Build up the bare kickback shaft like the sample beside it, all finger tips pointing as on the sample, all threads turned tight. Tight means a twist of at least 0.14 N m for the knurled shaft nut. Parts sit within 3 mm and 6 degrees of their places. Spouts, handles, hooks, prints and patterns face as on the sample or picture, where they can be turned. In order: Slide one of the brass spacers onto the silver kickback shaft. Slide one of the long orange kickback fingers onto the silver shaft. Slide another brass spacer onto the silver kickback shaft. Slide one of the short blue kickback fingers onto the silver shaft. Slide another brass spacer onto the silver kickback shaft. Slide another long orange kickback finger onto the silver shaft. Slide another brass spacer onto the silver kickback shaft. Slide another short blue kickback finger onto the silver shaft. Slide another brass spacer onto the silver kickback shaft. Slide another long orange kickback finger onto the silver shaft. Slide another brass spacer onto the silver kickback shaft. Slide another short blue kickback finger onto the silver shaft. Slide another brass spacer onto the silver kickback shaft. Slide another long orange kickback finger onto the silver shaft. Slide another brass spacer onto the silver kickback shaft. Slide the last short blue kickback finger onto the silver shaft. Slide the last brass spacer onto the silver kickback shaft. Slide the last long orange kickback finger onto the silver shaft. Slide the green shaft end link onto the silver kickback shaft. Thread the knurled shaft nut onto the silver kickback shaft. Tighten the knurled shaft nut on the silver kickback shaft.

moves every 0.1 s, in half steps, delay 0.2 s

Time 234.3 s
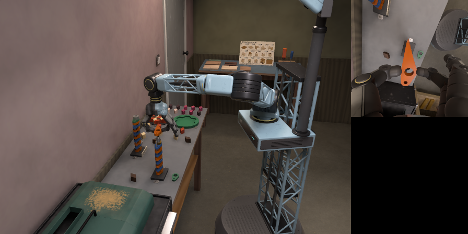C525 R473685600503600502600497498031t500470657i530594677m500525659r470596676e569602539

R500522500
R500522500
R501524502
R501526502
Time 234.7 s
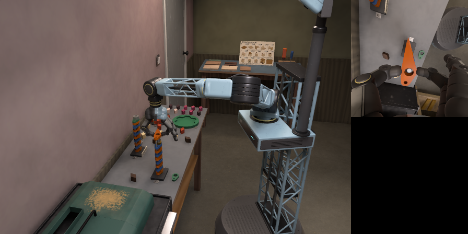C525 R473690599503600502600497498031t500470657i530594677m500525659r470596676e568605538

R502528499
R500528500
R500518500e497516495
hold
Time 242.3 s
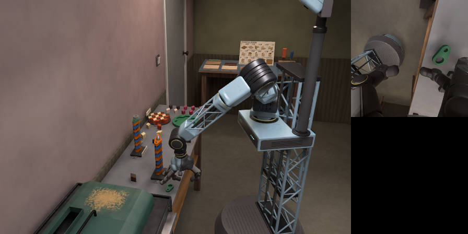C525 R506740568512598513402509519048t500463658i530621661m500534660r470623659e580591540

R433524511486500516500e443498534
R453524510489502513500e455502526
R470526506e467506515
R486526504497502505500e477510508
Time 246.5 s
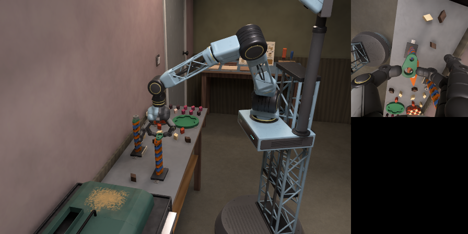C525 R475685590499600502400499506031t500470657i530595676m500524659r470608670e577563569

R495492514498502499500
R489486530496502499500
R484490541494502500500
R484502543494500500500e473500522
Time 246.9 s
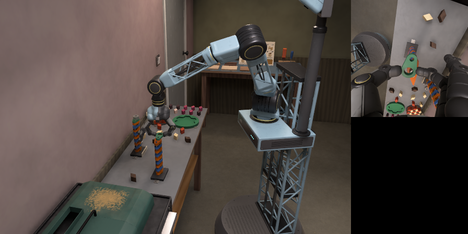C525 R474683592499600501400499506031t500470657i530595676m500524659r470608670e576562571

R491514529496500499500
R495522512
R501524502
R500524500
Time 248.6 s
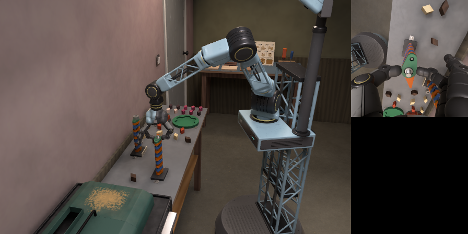C525 R472694598500600498400500507034t500469658i530595676m500526660r470608670e568565572

Rm500500499
Rt500495500i500502499m500504499r500501499
Rt500493501i500515492m500508500r500508494
Rt500495501i500520488r500507495
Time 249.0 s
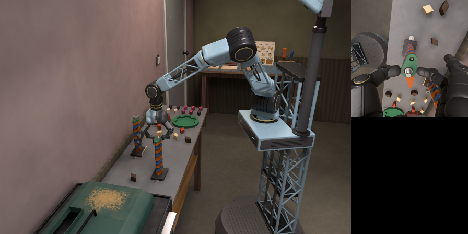C525 R472694598500600498400500507037t500467658i530595676m500528659r470608670e568565572

Rt500499500i500520487m500504501r500514489
Ri500515489
Ri500510492r500509493
R501502510i500506495r500509492
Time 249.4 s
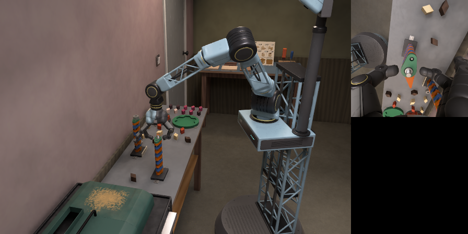C525 R472694598500600498400500507048t500463658i530616664m500534660r470616665e568565572

R500508531502496499500i500504497r500505496e488506501
R499514558505492497500r500503497
R497520582509490494500
R499524598513488493500
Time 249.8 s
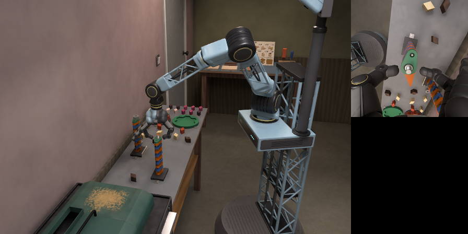C525 R472695602500600498400500505048t500463658i530625657m500534660r470624657e567566573

R508528603515488494500r500504497e463520510
R521530602515486494500e470518506
R531530602517486494500r500502498e475514507
R535530602517486494500e479510508
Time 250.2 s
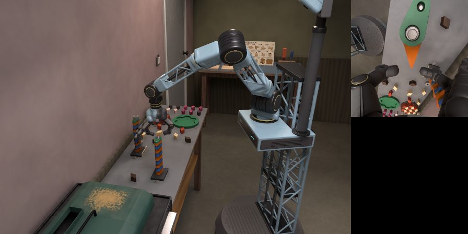C525 R473700622505600507400505497048t500463658i530625657m500534660r470623658e559569576

R538530600517486495500e481512505
R536530598517486495500e479514506
R530532600517486495500e471518508
R521534602517488495500e461526510
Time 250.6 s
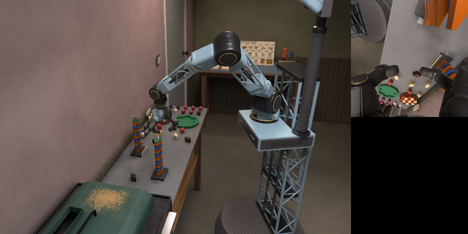C525 R480706643508598518401510487048t500463658i530625657m500534660r470624657e554571578

R506534604517488495500e454534512
R490534604518488497500e444542517
R477534603516490498500e439548520
R469532601516490498500e438552523
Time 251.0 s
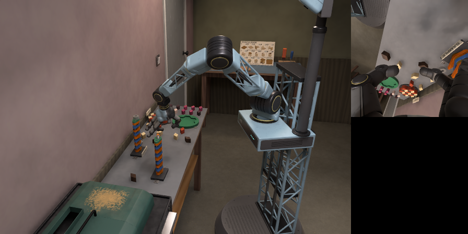C525 R483713664509595530403515479048t500463658i530625657m500534660r470624657e546576581

R464534598516490500500e438554524
R459534596516490500500e439558526
R452536591516490500500
R445536581515490502500
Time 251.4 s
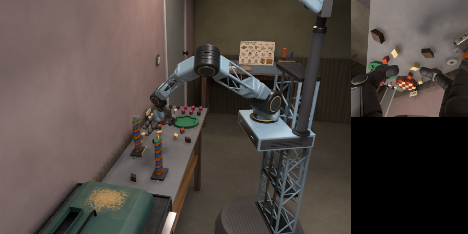C525 R476721687508590542406520474048t500463658i530625657m500534660r470624657e530589588

R438536562513488503500
R445534541511490501500
R462534520507494502500
R481526507
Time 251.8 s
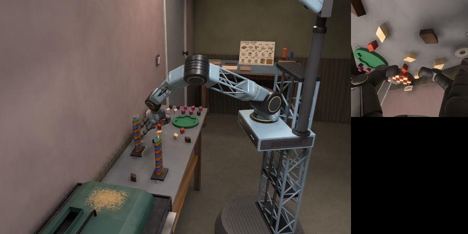C525 R465727701505587549407522470048t500463658i530625657m500534660r470624657e521598592

R494512502501498502500
hold
hold
hold
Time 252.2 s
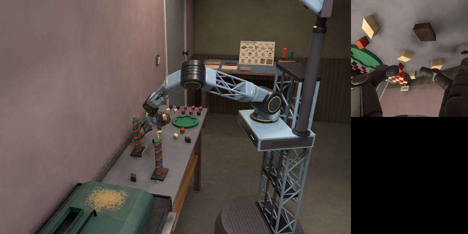C525 R462732703504586551408523469048t500463658i530625657m500534660r470624657e517605594

R499508498
R499516498
R499522498
R500522500
R500520500e493516498
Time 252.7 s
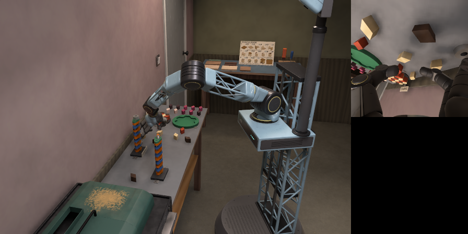C525 R462733702503586551408522468048t500463658i530625657m500534660r470624657e517605594

R502516499501500502500e497512495
R512508497
R524502496i500499501
R537500490i500499501
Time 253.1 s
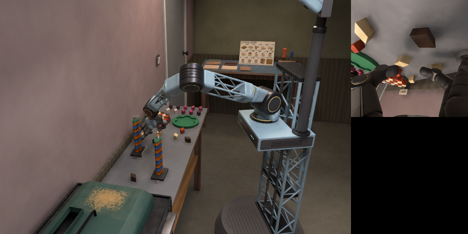C525 R462738702503586551408522468048t500463658i530625657m500534660r470624657e516608594

R545500484
R550500479
R552500478
R549500475
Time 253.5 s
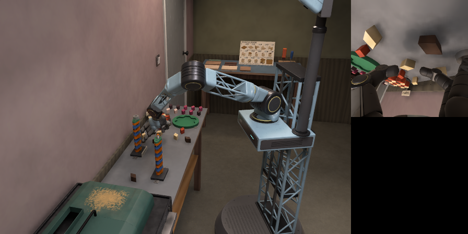C525 R468738700502586551408521468048t500463658i530625657m500534660r470624657e518605592

R546500469
R543502466i500499500
R540500463i500499500e523492463
R537500459i500498501
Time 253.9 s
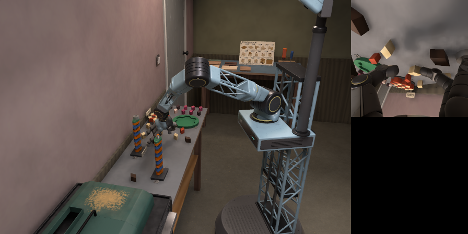C525 R478738695502586551408521468048t500463658i530625657m500534660r470624657e523600588

R534502456i500497502
R530502455i500498500
R526502456i500501498
R519504462i500502497
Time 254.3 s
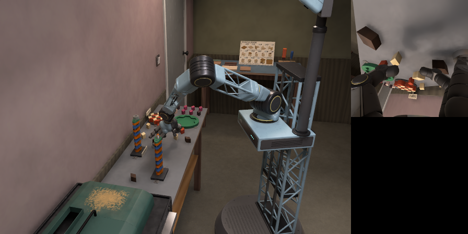C525 R487737686501586551407520469048t500463658i530619662m500534660r470624657e529596580

R513502472i500507493
R507490486i500508492
R503474495i500509491
R500464500i500507493
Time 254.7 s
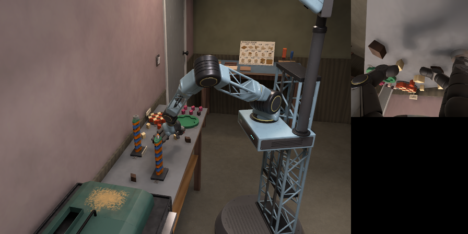C525 R490737679501586551407520469048t500463658i530617663m500534660r470624657e533595576

R500466500i500504496
R501480502i500503497
R498492501i500503498
Ri500503498
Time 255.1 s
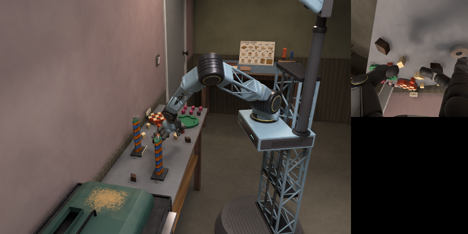C525 R491731678502586551408521468048t500463658i530620661m500534660r470624657e536592574

R500500500i500505496
R500500500500498500500i500503497
R492504494494488500500
R484510488487476499500e498454556
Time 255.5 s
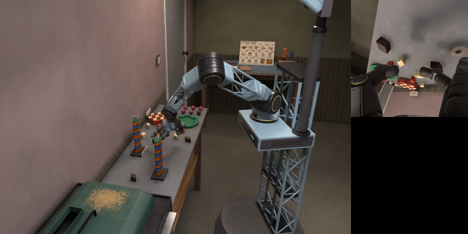C525 R491730678503586552408522468048t500463658i530622660m500534660r470624657e537592574

R475516484481464499500e495440584
R470518479477456498500e493434607
R465518476474454496500e491436622
R465518478474454494500e487448625
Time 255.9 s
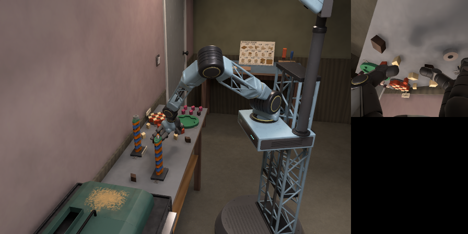C525 R488733676496589545414520453048t500463658i530624657m500534660r470624657e536585583

R465520476473454493500e486462621
R460522473473450491500e480480615
R451526471470446487500e472500605
R445530473471448483500e461520589
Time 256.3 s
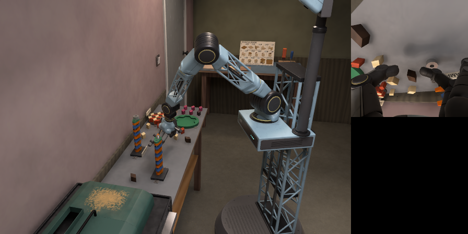C525 R481737670489596526435513425048t500463658i530624657m500534660r470624657e534575605

R444534475473454482500e455536572
R452534482478466485500
R466534488485478489500
R481532492492490494500
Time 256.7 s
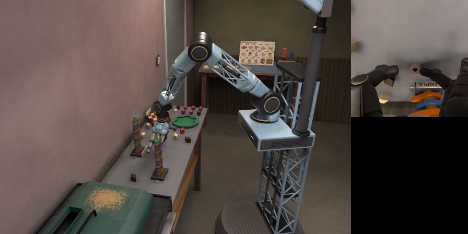C525 R470743664494600504466502406048t500463658i530624657m500534660r470624657e526578622

R493526498
R499516498498500501500
R500506500
hold
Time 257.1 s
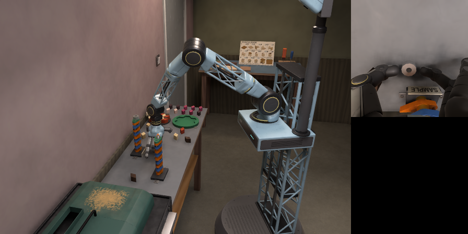C525 R465749662500600497476497403048t500463658i530624657m500534660r470624657e520586626

hold
R501500502t500502500m500498500
Rt500504500m500495500
Rm500495500
R502500499m500495500
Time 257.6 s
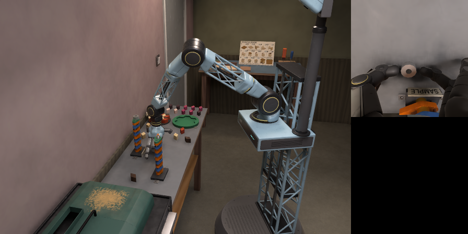C525 R465750662499600497476497403047t500464658i530624657m500534660r470624657e520586627

Rt500505500m500495500
Rt500506500m500495500
Rm500495500
Rt500501499m500497498
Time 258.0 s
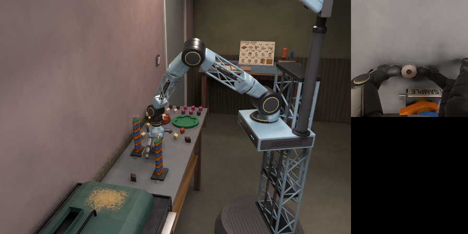C525 R466750662499600497476497403037t500468658i530624657m500528660r470624657e520586627

Rt500505497i500495504m500489495r500495504
R500498500500498500500t500510495i500493506m500482491r500493506
R501484498500496500500t500512494i500492506m500480490r500492506
R505464495500490500500t500513494i500492506m500479490r500492506
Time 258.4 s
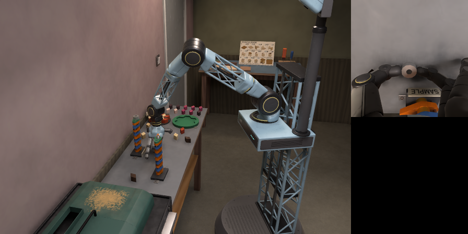C525 R466750662499600497476497403032t500470658i530623658m500525660r470623658e520586627

R514444482500476500500t500513495i500492506r500492506
R523430469500458500500i500492505r500492505e547442483
R531418459502446499500i500492505r500492505
R533412452502440499500i500492505r500492505
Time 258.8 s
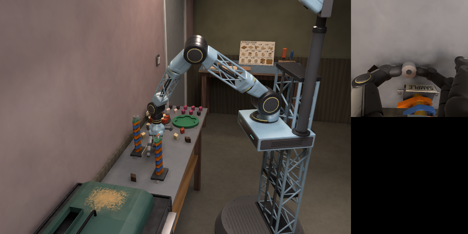C525 R467744661500600497485497401029t500471657i530613666m500524659r470613666e524581627

R532412448502438499500i500492505r500492505
R528412443500438500500i500492504r500492505
R525412438500442500500i500493504r500493503e575440487
R523412436500444500500i500494503e575446485
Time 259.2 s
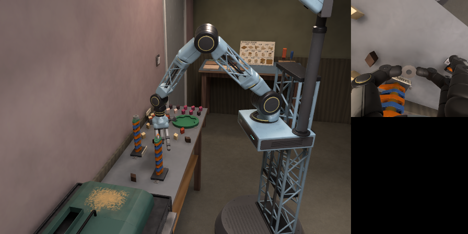C525 R473727652500600498525498403029t500471657i530603672m500524659r470603672e538566624

R520414433500444500500
R519414429502444499500r500498501
R518416427502446499500
R513418424500446500500
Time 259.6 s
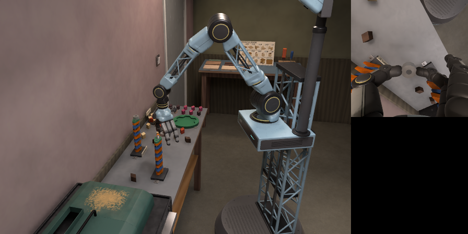C525 R478709639500600498562498422029t500471657i530596676m500524659r470596675e553554622

R503426418499444498500
R492436415499444498500
R480452408502444499500e511496480
R471468406502448499500e495506474
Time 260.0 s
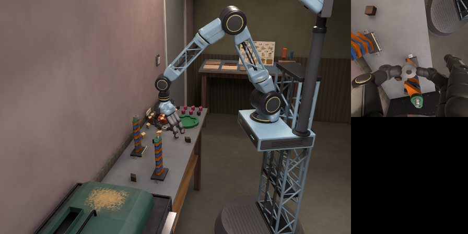C525 R481692623500600499588499452029t500471657i530595676m500524659r470595676e567546622

R470484417500456500500e483512475
R471496435500466500500e477514490
R479500458500478500500e477512500
R487502472500486500500e483508506
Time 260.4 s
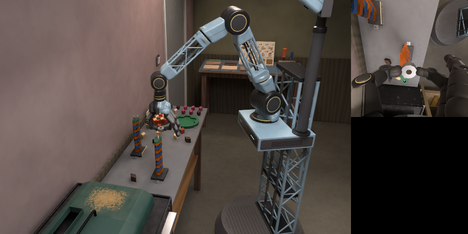C525 R476685605501600500599499487029t500471657i530595676m500524659r470595676e567547617

R494502485
hold
hold
hold
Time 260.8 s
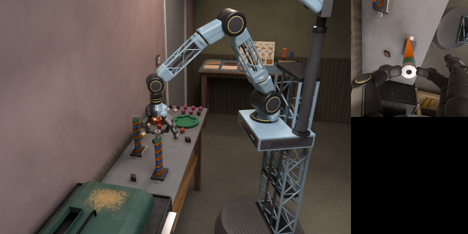C525 R472685598501600501600499500029t500471657i530595676m500524659r470595676e564549617

R501504502498500501500
R501510502496500499500e491502515
R501512502e489504520
R501512502e490504517
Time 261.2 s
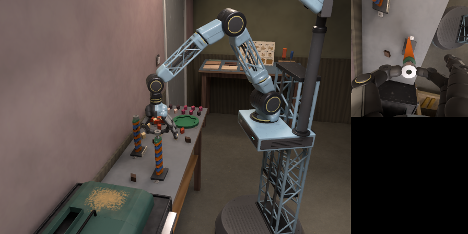C525 R472685598501600500600499499029t500471657i530595676m500524659r470595676e564549618

R502512499e491502513
R502510499e492502510
R501506502
R500502500
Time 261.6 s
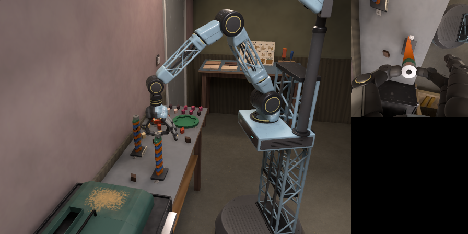C525 R473688598502600499600498499029t500471657i530595676m500524659r470595676e561549621

hold
hold
R500502500498526501500t500512495m500482492
R500502500498554501500t500511495m500483493
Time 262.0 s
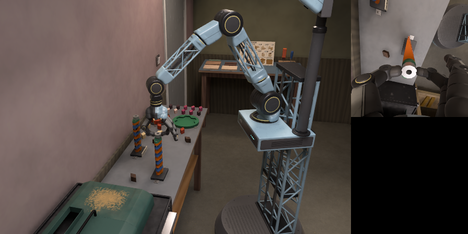C525 R473689598502600499600498499029t500471657i530595676m500524659r470595676e561549622

R500502500498578501500
R500502500500590500500t500510496m500484494
R500500500500596500500
R500502500500598500500m500485494e511500464
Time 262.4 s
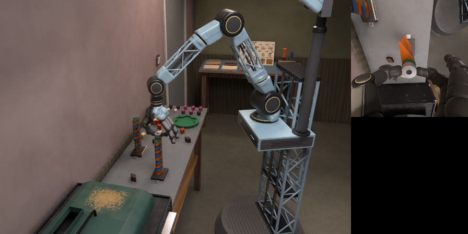C525 R473689598501600497592498460029t500471657i530595676m500524659r470595676e562549620

R500502500500598500500
R500502500500596500500
R500502500500596500500
R500502500502598499500
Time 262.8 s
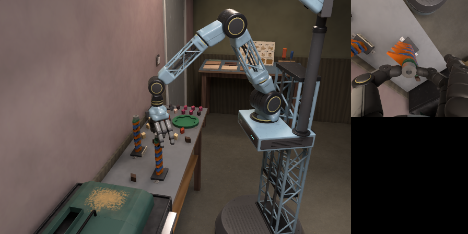C525 R472689598499600498545498411029t500471657i530595676m500524660r470595676e564549614

R500502500502598499500e509508456
R500502500500596500500
R500502500500596500500
R498502501500596500500
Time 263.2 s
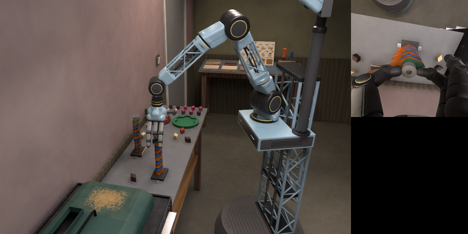C525 R472689598498600499477499403029t500471657i530595676m500524660r470595676e566550607

R500502500502596499500e506514451
R501502502502596499500
R501502502500596500500
R501502502500598500500e504520451
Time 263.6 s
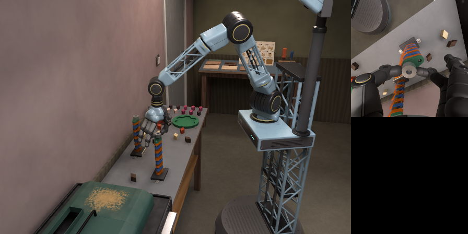C525 R472689598498600502415499447029t500471657i530595676m500524659r470595676e568553596

R501502502500600500500
R500502500502600499500
R501502502499600498500
R501502502499600498500e500528446
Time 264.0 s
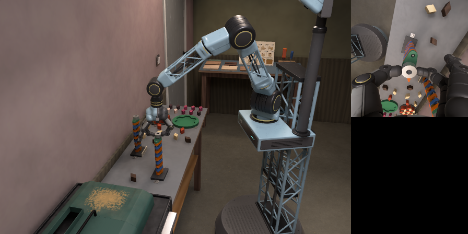C525 R472689599499600503401499515029t500471657i530595676m500524660r470595676e569556586

R501502502500600500500
R501502502500600500500
R501502502500602500500e499534451
R501502502499602498500
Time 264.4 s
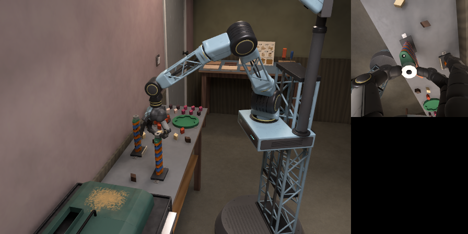C525 R472689599501600503436499576029t500471657i530595676m500524660r470595676e569562576

R502502501500600500500
R502502501500600500500e499538451
R502502501500600500500
R502504499499600498500
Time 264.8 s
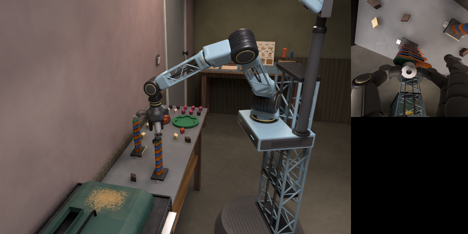C525 R472689599503600501503499600029t500471658i530595676m500524659r470595676e569569566

R502502501500600500500e499542457
R502502499500598500500
R502502499500596500500e499544457
R500502500498596501500
